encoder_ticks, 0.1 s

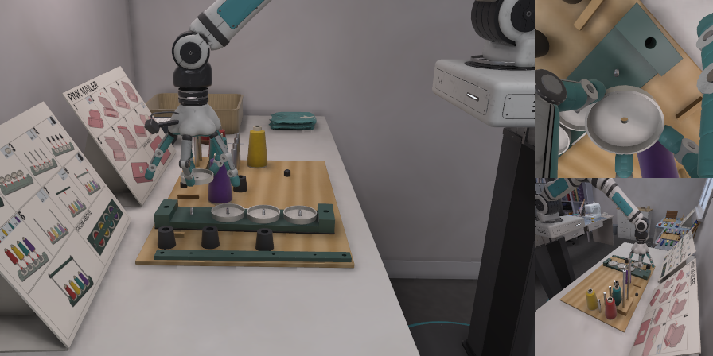R joints -6 55 76 0 48 108, 699 69 113, 0 0 -100, -21 -98 0, 65, tips 0 -39 146, 93 -30 144, 24 33 146, -24 33 146, -91 -29 145. Torso joints 729. Base. Camera 562 1058 471, -1 -94 -35, -100 1 1
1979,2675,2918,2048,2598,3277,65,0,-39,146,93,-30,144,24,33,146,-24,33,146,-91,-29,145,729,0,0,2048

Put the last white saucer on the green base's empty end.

1961,2734,2872,2046,2580,3358,50,0,-29,143,93,-30,144,19,25,144,-19,25,144,-91,-29,145,729,0,0,2048
